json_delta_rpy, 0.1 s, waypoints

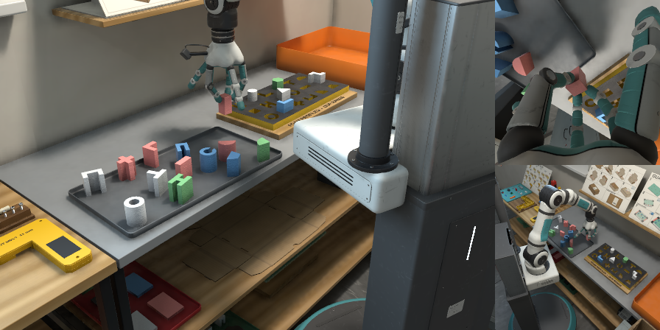R 506 210 907, 0 0 -100, 23 -97 0, 27, tips 0 -21 147, 106 -35 135, 13 17 147, -12 17 147, -106 -35 135. Base. Camera -677 764 1410, 78 -41 -48, -47 -88 -2

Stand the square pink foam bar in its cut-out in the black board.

{"arm": {"position": {"x": 10.9, "y": -26.6, "z": 5.8}, "rotation": {"roll": 0.0, "pitch": 0.0, "yaw": -0.3}, "grip": 0.08, "thumb": {"thumb_x": 0.0, "thumb_y": 2.5, "thumb_z": -0.9}, "index": {"index_x": -0.1, "index_y": -0.1, "index_z": 0.1}, "middle": {"middle_x": -0.7, "middle_y": -0.5, "middle_z": -0.4}, "ring": {"ring_x": 1.5, "ring_y": -2.1, "ring_z": -0.9}, "little": {"little_x": -3.3, "little_y": -0.7, "little_z": -3.0}}, "base": {"forward": 0.4, "left": 0.0, "turn_left": 0.0}}
